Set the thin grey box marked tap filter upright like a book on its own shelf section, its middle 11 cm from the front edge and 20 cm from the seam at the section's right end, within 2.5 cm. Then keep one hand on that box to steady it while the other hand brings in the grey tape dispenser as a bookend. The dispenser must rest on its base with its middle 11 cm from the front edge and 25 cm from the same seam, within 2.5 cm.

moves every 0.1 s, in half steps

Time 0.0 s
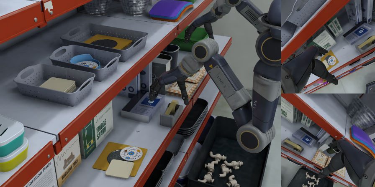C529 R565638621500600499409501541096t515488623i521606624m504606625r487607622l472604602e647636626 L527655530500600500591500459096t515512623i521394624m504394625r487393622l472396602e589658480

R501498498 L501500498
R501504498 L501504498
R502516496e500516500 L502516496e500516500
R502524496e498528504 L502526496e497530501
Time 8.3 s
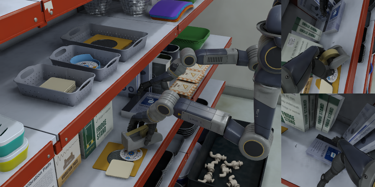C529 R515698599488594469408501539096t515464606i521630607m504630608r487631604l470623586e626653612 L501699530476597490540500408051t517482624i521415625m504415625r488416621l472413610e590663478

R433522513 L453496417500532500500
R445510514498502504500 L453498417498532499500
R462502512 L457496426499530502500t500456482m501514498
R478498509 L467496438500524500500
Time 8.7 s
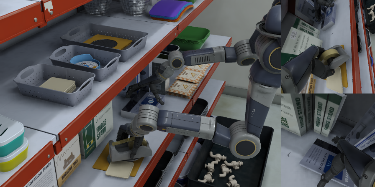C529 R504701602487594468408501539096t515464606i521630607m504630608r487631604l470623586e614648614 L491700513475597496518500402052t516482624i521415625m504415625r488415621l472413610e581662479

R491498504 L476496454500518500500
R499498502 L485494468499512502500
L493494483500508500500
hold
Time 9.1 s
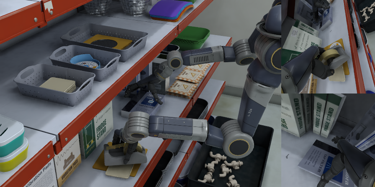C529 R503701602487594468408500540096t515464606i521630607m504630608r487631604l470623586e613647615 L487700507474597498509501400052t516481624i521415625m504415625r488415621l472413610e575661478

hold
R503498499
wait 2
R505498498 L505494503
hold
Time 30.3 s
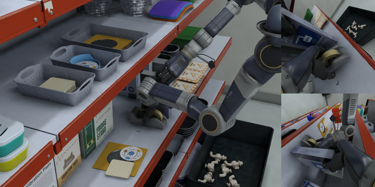C529 R525671592441577526460501408031t515521624i521567626m504568626r488568622l473564609e614590646 L508706577474596508462498407072t515493625i522407626m504407626r487408622l473409608e563654496

L502498496509500496500i499505500r500505500l500499500
L500498496515500492500t500499500i500505500m501497499l500502501
L499494493523500490500l500504501
L498492490531500487500i500502500m501500500
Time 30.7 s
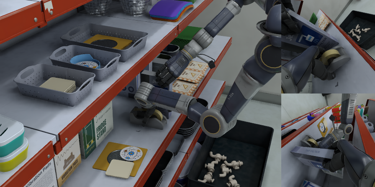C529 R525671592441577526460501408031t515521624i521567626m504568626r487567622l473564609e614590646 L508706577479596519463511408071t515494625i521413626m504403625r487412622l472410609e564655494

L498492490535500484500m500501500
L498492490533500483500m500505501
L497490489532500485500m499507501
L497490489535500484500m499507500
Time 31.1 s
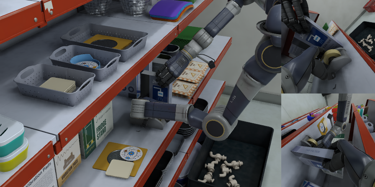C529 R525671592441577526460500408031t516521625i521567626m504567625r487567622l473564609e614590646 L508704576491590543465538414069t515493625i521412626m504407626r487413622l472411609e564656492

L498490490535500484500i500503500m500506500
L497490492533500483500
L499492493532500485500i500501500m500502500
L502494496529500488500i500499500
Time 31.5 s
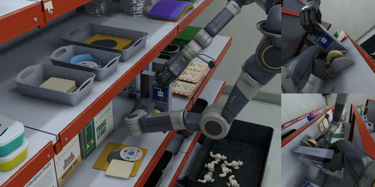C529 R525671591441577526461500408031t516521625i521567626m504567625r487567622l473564609e614590646 L508702576500576566472563428065t515493625i521414626m504413626r487413622l472411609e561654493

L506496505517500493500
L511498514
L512498520
L515500523t501496500
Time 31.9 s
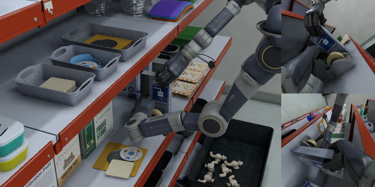C529 R525671591441577526461501408031t516521625i521567626m504567625r487567622l473564609e614590646 L509701578502570571474569433069t514497624i521414626m504413625r487413622l472411609e560653495

L513502523t501494500
L514502521t502492501
L513500518t502491501
L511500513501500498500t503491501
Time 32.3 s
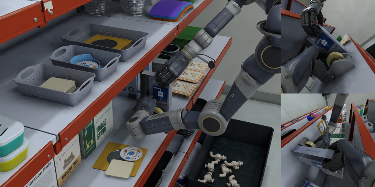C529 R525671591441577526460500408031t516521625i521567626m504567625r487567622l473564609e615590646 L510701582502571571474569432068t513497624i521414626m504413625r487413622l472411609e561653497

L507500508t503491500
Lt503491500
Lt503492500
L506498501
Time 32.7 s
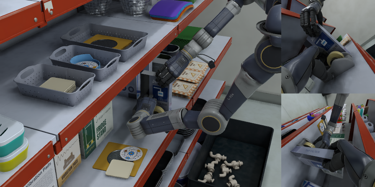C529 R525671592441577526460501408031t515521625i521567626m504567625r487567622l473564609e615590646 L511701583502570571474569433065t515493624i521414625m504413625r487413622l472411609e561653497

Lt503493500
Rt500512498i500494499m500497499r500498499 L504496497t503497501i500495500m500496500r500496500l501498500
Rt500504500i500498500m500499500r500499500 L499484479t503498501i500494500
Rt500499500i500501500m500501500r500501500l500501500 L495472457t502499501i500494500l500498499
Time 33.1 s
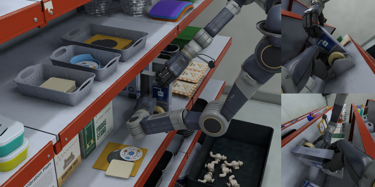C529 R525671592441577526461500408033t515520625i522568626m504568626r487567622l473564609e614590646 L510699580502570571474569433067t517491625i521409626m504410625r487409622l473409609e562654496

Rt500498500i500502500m500502500r500502500l500503500 L502464431t499503500i500498500l500498499
Rt500497500i500503500m500504500r500504500l500504500 L512460412t498505499i500501500
Rt500496500i500504500m500505500r500505500l500505500 L525464403
R504498497t500491500i500513500m500512500r500513500l500514500 L533468405
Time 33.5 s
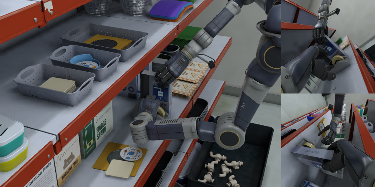C529 R525671591441577526461500408042t515516625i522572626m504573626r487573622l473569609e614590646 L514691560502570571474569433072t516496624i521409626m504409625r487409622l473408608e572659487

R511494497t500484499i500520499m500519499r500518500l498524499 L533472418t499501500
R520490492t500482499i499521499m500521499r500518501l499525497 L527478435
R535484484t500489500m500514500r500515500l500515497 L519484451
R549476476t500495500r500508499l501506498 L513488466
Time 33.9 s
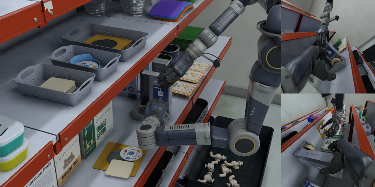C529 R531668589441577526461500408083t515498624i521595625m504595625r487595622l472596606e618590647 L519686547502570571474569433073t515497624i521409626m504409625r487409622l473408608e581662482

R559470472 L508494484
R565468470 L503498495
R558470474
R548476477
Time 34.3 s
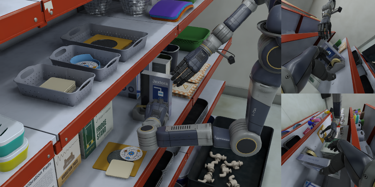C529 R544661583441577525461500408084t515497624i521596625m504596626r487596621l472597606e629591649 L519686546503570571474569433073t515497624i521409626m504409625r487409622l473408608e582662482

R533484483
R523488487
R513492493
hold
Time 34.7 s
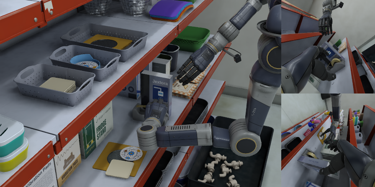C529 R548659581441577526461500408084t515497624i521596625m504596626r487596621l472597606e633592649 L519686546503570571474569433073t515497624i521409626m504409625r487409622l473408608e582662482

R501500498
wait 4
L502500496
hold
hold
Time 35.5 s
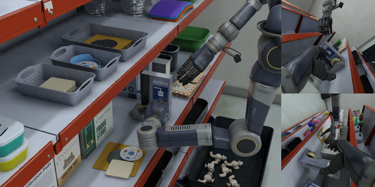C529 R548660581441577526461500408084t515497624i521596625m504596626r487596621l472597606e632592649 L519686546503570571474569433073t515497624i521409626m504409625r487409622l473408608e582662482

hold
hold
hold
hold
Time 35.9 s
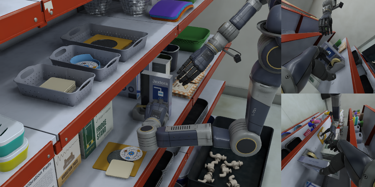C529 R548660581441577526461500408084t515497624i521596625m504596626r487596621l472597606e632592649 L519686546503570571474569433073t515497624i521409626m504409625r487409622l473408608e582662482

hold
hold
hold
hold
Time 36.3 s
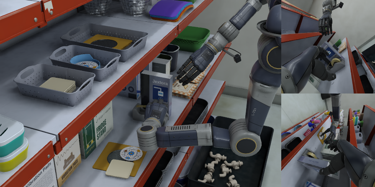C529 R548660581441577526461500408084t515497624i521596625m504596626r487596621l472597606e632592649 L519686546503570571474569433073t515497624i521409626m504409625r487409622l473408608e582662482

done
